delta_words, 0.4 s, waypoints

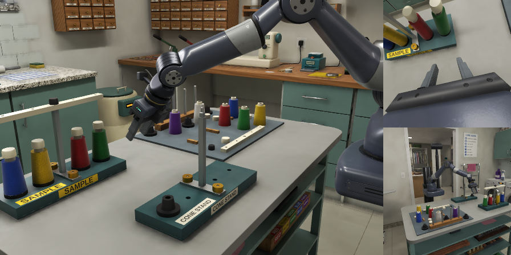R -156 320 954, -47 84 29, 53 0 85, 49. Base. Camera 1274, 0 31 95, 100 1 0

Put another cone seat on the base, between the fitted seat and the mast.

R left 16 up 1 away 162 cw 7 B500500500
